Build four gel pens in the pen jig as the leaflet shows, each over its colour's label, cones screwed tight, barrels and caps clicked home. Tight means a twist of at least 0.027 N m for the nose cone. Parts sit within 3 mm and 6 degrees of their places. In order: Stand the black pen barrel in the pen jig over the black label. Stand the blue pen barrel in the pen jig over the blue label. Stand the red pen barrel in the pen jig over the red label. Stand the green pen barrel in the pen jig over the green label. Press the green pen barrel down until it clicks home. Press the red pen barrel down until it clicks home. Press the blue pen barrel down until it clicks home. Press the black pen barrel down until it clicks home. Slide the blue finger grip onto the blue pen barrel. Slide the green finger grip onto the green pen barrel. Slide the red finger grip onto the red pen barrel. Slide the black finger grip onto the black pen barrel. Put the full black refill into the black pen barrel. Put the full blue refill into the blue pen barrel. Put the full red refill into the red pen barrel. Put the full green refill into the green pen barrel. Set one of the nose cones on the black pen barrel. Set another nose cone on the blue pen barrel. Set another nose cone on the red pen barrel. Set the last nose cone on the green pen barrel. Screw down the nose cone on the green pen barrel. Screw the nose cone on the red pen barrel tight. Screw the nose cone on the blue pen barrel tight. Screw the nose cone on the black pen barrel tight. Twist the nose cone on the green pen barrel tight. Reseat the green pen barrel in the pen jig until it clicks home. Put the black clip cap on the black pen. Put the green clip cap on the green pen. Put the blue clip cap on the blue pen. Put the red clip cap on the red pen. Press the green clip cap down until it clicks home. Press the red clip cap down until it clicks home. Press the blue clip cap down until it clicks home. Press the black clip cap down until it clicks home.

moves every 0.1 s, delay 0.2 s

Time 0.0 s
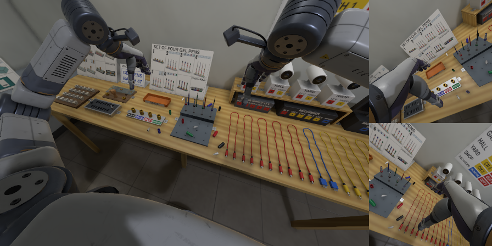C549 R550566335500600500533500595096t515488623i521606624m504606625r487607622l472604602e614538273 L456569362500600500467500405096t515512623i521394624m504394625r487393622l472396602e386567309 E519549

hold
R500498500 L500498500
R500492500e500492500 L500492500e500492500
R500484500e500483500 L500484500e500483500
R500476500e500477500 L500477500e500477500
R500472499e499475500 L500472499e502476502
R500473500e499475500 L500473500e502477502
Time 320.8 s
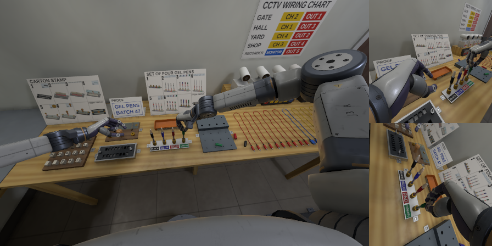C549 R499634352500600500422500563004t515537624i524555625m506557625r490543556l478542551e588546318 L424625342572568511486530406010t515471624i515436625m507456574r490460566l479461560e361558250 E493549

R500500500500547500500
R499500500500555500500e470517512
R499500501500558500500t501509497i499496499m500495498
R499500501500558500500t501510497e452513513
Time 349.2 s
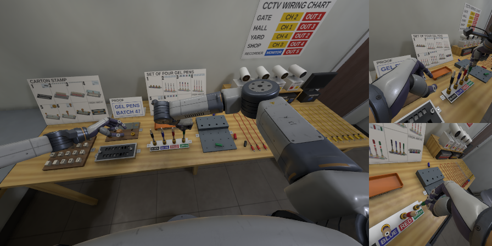C549 R497634352499600501578500562000t514542622i523549623m505551621r490542559l478541553e557564326 L424625342572568511486530406010t515471624i515436625m507456574r490460566l479461560e361558250 E493549

Ri502522503m502519506r500500502
Ri501523504m502520506
Ri500523504m502521506
R509503507i500523504m502521506
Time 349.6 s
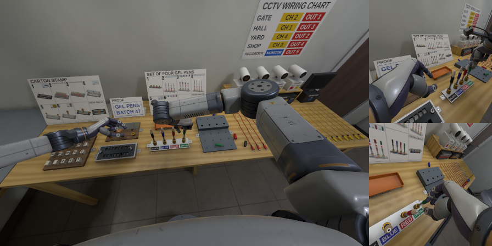C549 R497634351499600501578501563014t515528625i523557622m505557622r490540566l478539560e557565326 L424625342573568511487530406010t515471624i515436625m507456574r490460566l479461560e362558251 E493549

Ri500524504m503522506
Ri500524504m503522506
Ri500525503m504523506
Ri499525503m504523506
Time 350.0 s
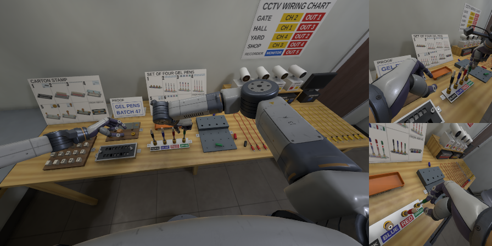C548 R496633351499600500578501563018t515528625i523561624m505561623r490540566l478539560e557565326 L424625342573568512487530406010t515471624i515436625m507456574r490460566l479461560e362558251 E493549

Ri499526503m504524506
R512498510t500504499i500511502m502510503
R512483510t500508498i500503501m501502501r500500499l501501499
R511471510500499499500t501512497i499500500m501499500r500500497l501500497
R506472506500492499500t500498501i500503502m501503502r500500501l501500500
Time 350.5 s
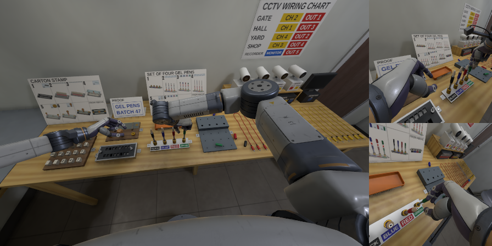C549 R497633350499600500578501563016t515530624i524561624m506561624r490540566l478539560e557564326 L424625342573568511487530406010t515471624i515436625m507456574r490460566l479461560e362558250 E493549

R499487498500485499500i500501501r500500501l500500501e507484501
R496496497500482499500m500501501
R496499499500480500500i500499500
R498500501500480500500
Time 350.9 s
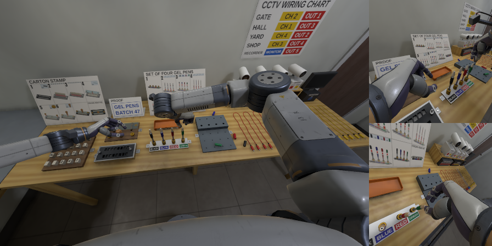C549 R497624352500600501566500575019t515530624i523564626m507564626r490540566l479539559e561557326 L424625342572568511486530406010t515471624i515436625m507456574r490460566l479461560e361558250 E493549

R499500501500480500500
R499500500500480500500
R497500499500480500500
R497500499500480500500
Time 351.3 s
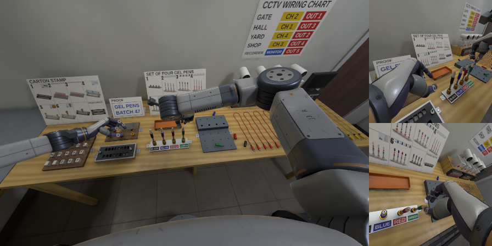C549 R496624352500600500546500589019t515530625i524564626m507564626r490540566l479539559e564555325 L424625342572568511486530406010t515471624i515436625m507456574r490460566l479461560e361558249 E493549

R497500500500480500500e515492497
R498500500500480500500
R497499500500480500500
R497499500500480500500
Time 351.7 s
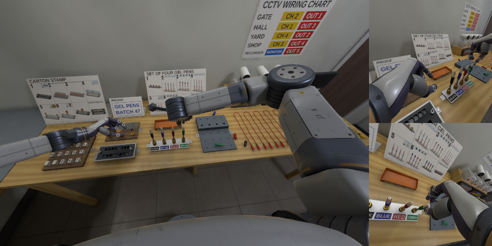C549 R495623352500600500515500599019t515530625i524564626m507564626r490540566l479539559e572552324 L424624342572568511486530406010t515471624i515436625m507456574r490460566l479461560e361557249 E493549

R498500500500480500500
R498500500500480501500
R498500500500480501500e514496496
R498500499500480500500
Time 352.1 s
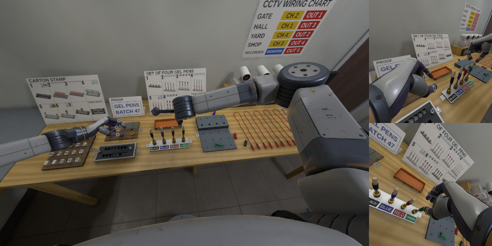C549 R494623352500600501490499600019t515530625i524564626m507564626r490540566l479539559e576551323 L424624342572568511486530406010t515471624i515436625m507456574r490460566l479461560e361557249 E493549

R498500500500480500500
R498501499500480500500
R499500501500481500500
R499500500500480500500
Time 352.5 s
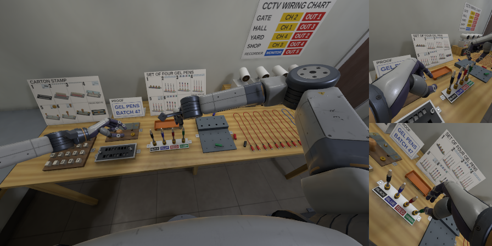C549 R493625352500600500463500593019t515530625i524564626m507564626r490540566l479539559e582552321 L424626342572568511486530406010t515471624i515436625m507456574r490460566l479461560e361558250 E493549

R499500500500480501500
R498500500500480501500e508492496
R498500500500480500500
R498499500500480500500
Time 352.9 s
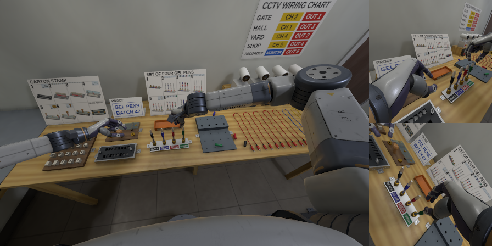C549 R493624351500600501438499579019t515530625i524564626m507564626r490540566l479539559e586551319 L424625342572568511486530406010t515471624i515436625m507456574r490460566l479461560e361558250 E493549

R498499500500480500500
R499500500500480500500
R498500500500480500500
R498500500500480500500
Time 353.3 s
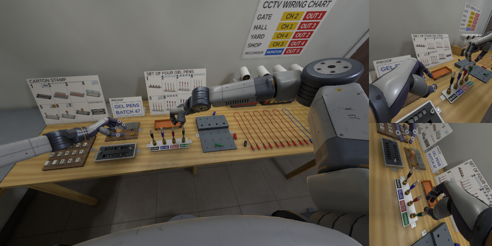C549 R492623351500600501419500558019t515530625i524564626m507564626r490540566l479539559e588547318 L424625342572568511486530406010t515471624i515436625m507456574r490460566l479461560e361558249 E493549

R498500500500480500500
R498500500500480500500
R499500500500480500500
R499501500500479500500
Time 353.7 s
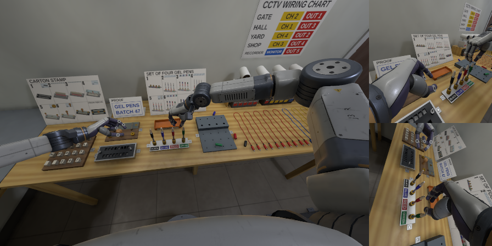C549 R491623351500600500405500530019t515530625i524564626m507564626r490540566l479539559e588549319 L424625342572568511486530406010t515471624i515436625m507456574r490460566l479461560e361558249 E493549

R499501500500482500500
R499500500500490500500
hold
hold
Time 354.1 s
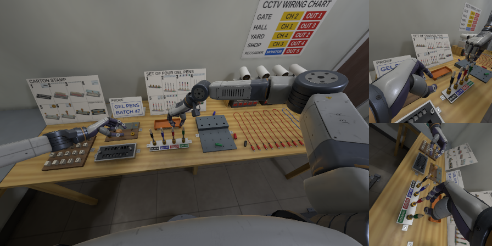C549 R491624351500600500400500508019t515530625i524564626m507564626r490540566l479539559e587554319 L424625342572568511486530406010t515471624i515436625m507456574r490460566l479461560e361558249 E493549

hold
R499500500500492500500
R499500500500484500500
R498501500499480500500e491511503
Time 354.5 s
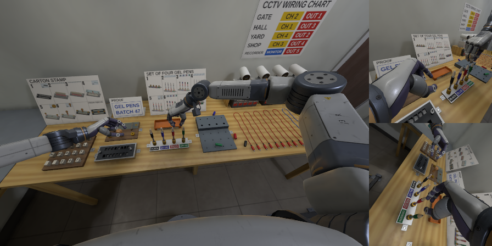C549 R491623351500600501400500504019t515530625i524563626m507564626r490540566l479539559e587556319 L424625342572568511486530406010t515471624i515436625m507456574r490460566l479461560e361558250 E493549

R498501500500480500500
R498500500500480500500
R499501500500480500500
R498500500500480500500
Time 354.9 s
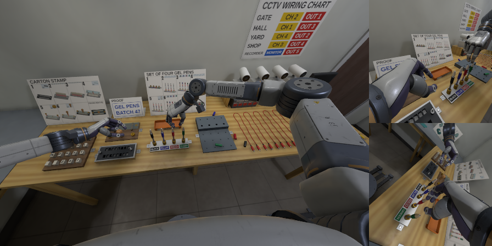C549 R490624351500600500402500479019t515530625i524563626m507564626r490540566l479539559e584560320 L424626342572568511486530406010t515471624i515436625m507456574r490460566l479461560e361558250 E493549

R498500500500480499500
R498499500500480499500
R498500500500480500500e480501505
R498501500500480500500
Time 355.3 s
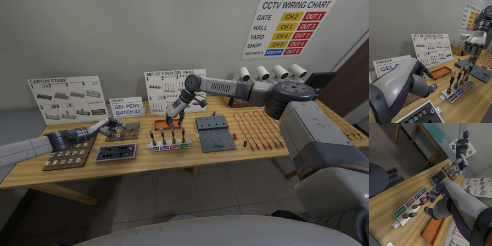C549 R489624351500600500414500449019t515530625i524563626m507564626r490540566l479539559e575565323 L424625342572568511486530406010t515471624i515436625m507456574r490460566l479461560e361558250 E493549

R498500500500480500500
R498499500500480500500
R498500500500480499500
R498501500500480499500
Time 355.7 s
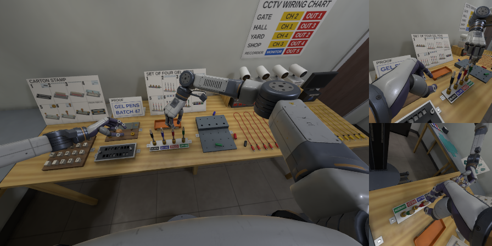C549 R488623351499600500429500430019t515530625i524563626m507564626r490540566l479539559e569564324 L424625342572568511486530406010t515471624i515436625m507456574r490460566l479461560e361558249 E493549

R498501500500480499500
R499500500500480500500e476497502
R498500500500480500500
R498500500500480500500
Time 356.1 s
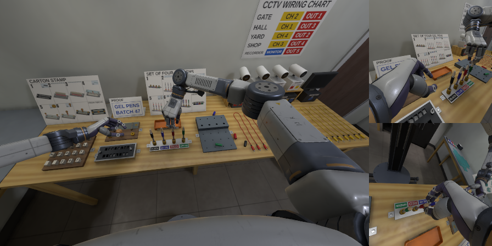C549 R488624351500600500455500411019t515530625i524563626m507564626r490540566l479539559e557565325 L424625342572568511486530406010t515471624i515436625m507456574r490460566l479461560e361558249 E493549

R497500499500480500500
R496500499500480499500
R496500499501480499500
R496500500501480500500
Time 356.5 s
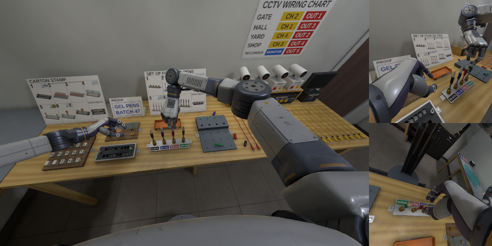C549 R487623351499600500479499402019t515530625i524563626m507564626r490540566l479539559e550565325 L424625342572568511486530406010t515471624i515436625m507456574r490460566l479461560e361558249 E493549

R497500500500480500500
R497500500500481499500e477495496
R497500500500481499500
R497499500500480500500
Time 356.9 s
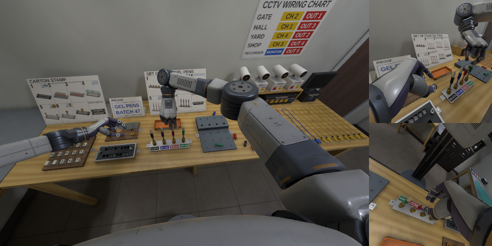C549 R485624351499600500507500400019t515530625i524563626m507564626r490540566l479539559e541565324 L424625342572568511486530406010t515471624i515436625m507456574r490460566l479461560e361558250 E493549

R497500499500481500500
R497500500500485500500
R498500500500489499500
R499500500500494500500
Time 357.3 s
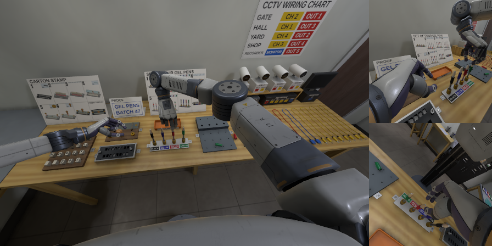C549 R484624351500600500533500406019t515530625i524563626m507564626r490540566l479539559e533563322 L424625342572568511486530406010t515471624i515436625m507456574r490460566l479461560e361558250 E493549

R500500500
hold
hold
hold
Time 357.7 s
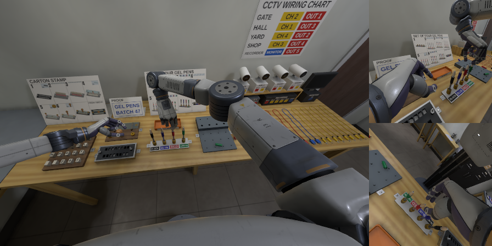C549 R484624351500600500540500408019t515530625i524563626m507564626r490540566l479539559e530563322 L424625342572568511486530406010t515471624i515436625m507456574r490460566l479461560e361558250 E493549

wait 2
R500510500
R500518500
R500520500
R500516500
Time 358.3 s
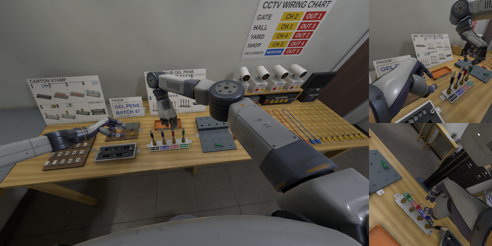C549 R484626351500600500540500408019t515530625i524563626m507564626r490540566l479539559e530565321 L424625342572568511486530406010t515471624i515436625m507456574r490460566l479461560e361558250 E493549

R500514500
R500512500
R500508500
hold
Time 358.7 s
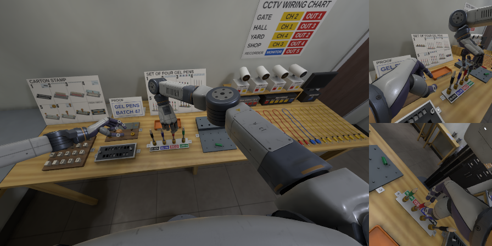C549 R484632351500600500540500408019t515530625i524563626m507564626r490540566l479539559e529568321 L424625342572568511486530406010t515471624i515436625m507456574r490460566l479461560e361558250 E493549

hold
hold
Rt500506500i500493500m500494500
hold
Rt500506499i500493499m500494499
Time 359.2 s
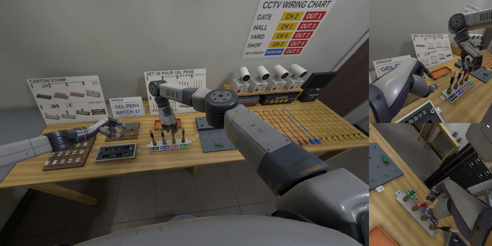C549 R484634351500600500540500408019t515530625i524563626m507564626r490540566l479539559e528569320 L424625342572568511486530406010t515471624i515436625m507456574r490460566l479461560e361558250 E493549

Rt500506499i500493499m500494499
Rt500505500i500498500m500494500
Rt500502499i499498499m500499499
Rt501506497i499497498m499499498r500500499l500500499
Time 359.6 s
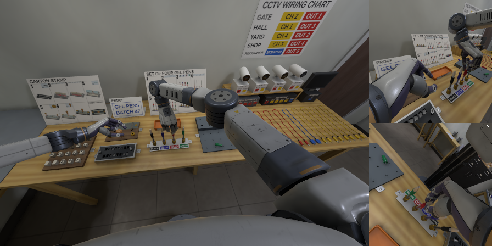C549 R484634351500600500540500408005t515536625i524556626m507556626r490540566l479539559e528569320 L424625342572568511486530406010t515471624i515436625m507456574r490460566l479461560e361558250 E493549

Rt501510496i499495497m499497497r500500497l500500497
Rt501509497i499495498l501500497
Rr500500497
R500500500501512500500r500500497l501501498e507498503
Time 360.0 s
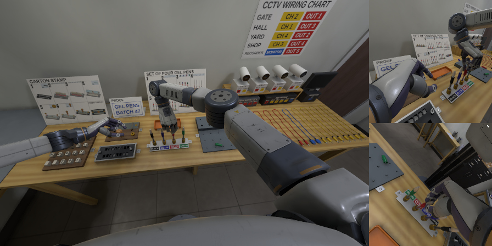C549 R484634351500600500540500408004t515537624i524555625m506556625r490540564l479539557e528569320 L424625342572568511486530406010t515471624i515436625m507456574r490460566l479461560e361558249 E493549

R500500500501533500500l500500498
R501500500500550500500t500506498m500497499r500500497l500500498
R502500500499557501500l500500498e557505511
R501500500499557501500t501507498m500496499r500501497l500501498
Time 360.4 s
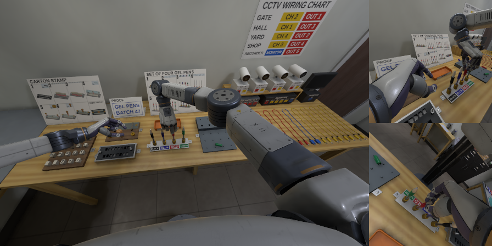C549 R484635351500600501512501401004t515537624i524556625m506556625r490540561l479539555e537571323 L424625342572568511486530406010t515471624i515436625m507456574r490460566l479461560e361558250 E493549

R501500500500558501500t501509497i499495498l500501498e567500504
R500500500500557501500i499494498m500495498
R501500500500557501500r500501499l500501499
R501500500500555501500e552490493
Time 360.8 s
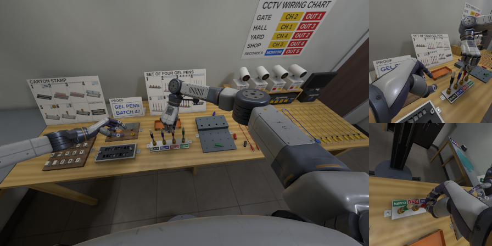C549 R484634351501600500445501417003t515537624i524555625m506556625r490541558l479540552e556571324 L424625342572568511486530406010t515471624i515436625m507456574r490460566l479461560e361558250 E493549

R500500500500550501500t502509497r499501499l500501499e539478494
R500500500501545501500e524467497
R500500500501537501500
R500500500500529501500e504467499
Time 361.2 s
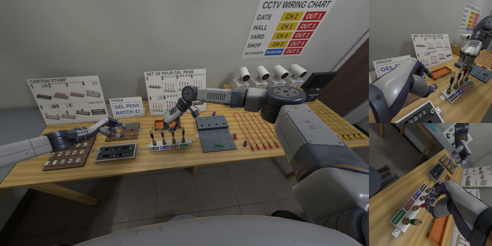C549 R484634351501600500403501478003t515538623i524554625m506556625r490542557l478541551e576567322 L424625342572568511486530406010t515471624i515436625m507456574r490460566l479461560e361558250 E493549

R500500500500525500500
R500500500500524500500t501508498i498496499m500496499r500501499e488463501
R500500500500524500500t501506499i498497499m500497499
R500500499499525500500r500501500
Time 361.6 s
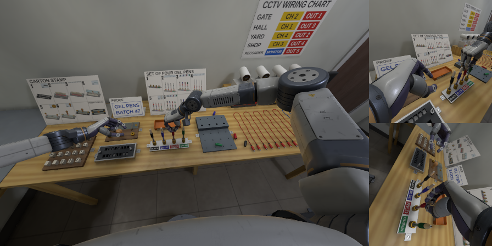C549 R484634351500600500404500527003t515537624i524554625m506556625r490542556l478542551e578548322 L424624342572568511486530406010t515471624i515436625m507456574r490460566l479461560e361557249 E493549

R500501499499526500500
R500501500500527500500t501507498
R501500501500528500500t502508497e498516502
R500500500500537500500t502509497i499496499m500496498
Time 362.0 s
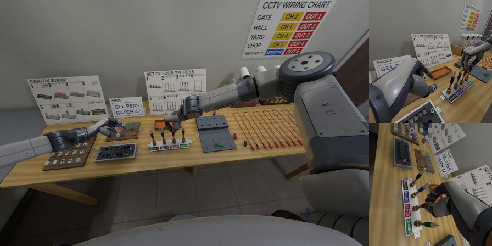C549 R484634350500600500416500554004t515537624i523555625m506556625r490543556l478542551e576546322 L424625342572568511486530406010t515471624i515436625m507456574r490460566l479461560e361558250 E493549

R499501500500548500500t501507497e478516506
R499500500500555500500t501506498i499495498
R499500500500558500500t501508498i499495498e456513507
R499500500500558499500t501509497i499495498
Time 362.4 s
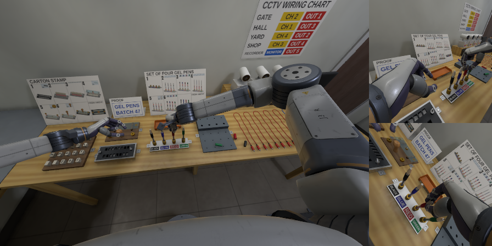C549 R484634350499600500463500593004t515537624i523555626m507556625r490543556l478542551e569554324 L424625342572568511486530406010t515471624i515436625m507456574r490460566l479461560e361558250 E493549

R499500500500558499500t501510496e450515502
R499500500500557499500m499496498
R499500500500556499500t501510497
R500500500499539499500e471514496
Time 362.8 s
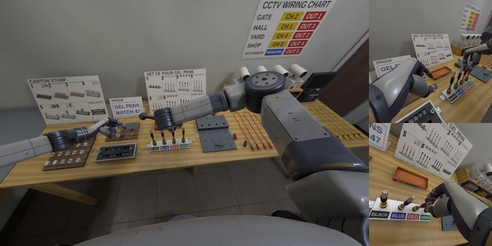C549 R484635350499600500541500591003t515537624i523555625m507556625r490543556l478542551e551562325 L424625342572568511486530406010t515471624i515436625m507456574r490460566l479461560e361558250 E493549

R500500499499518499500
R501500499500504500500
hold
Rt501508498
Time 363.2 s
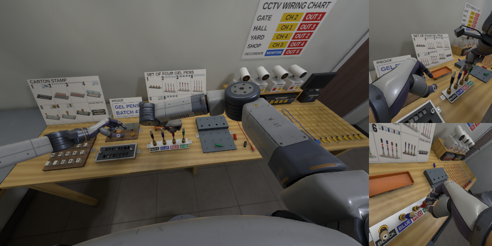C549 R484635350500600500577500564003t515537624i523555625m506556625r490543556l478542551e544566324 L424626342572568511486530406010t515471624i515436625m507456574r490460566l479461560e361558250 E493549

Rt501505499i500497499m500498499
Rt500501500i500499500m500499500
Rt500499500i500502500m500502500
R500500500t500497500i500504500m500504500
